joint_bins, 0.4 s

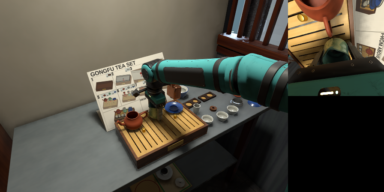R joints -10 2 107 0 71 98, 654 105 876, 0 0 -100, 100 4 0, 69. Camera 76 397 1425, 76 -32 -57, -42 -90 -6

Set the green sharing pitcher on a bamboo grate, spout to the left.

128 129 129 128 126 128 140
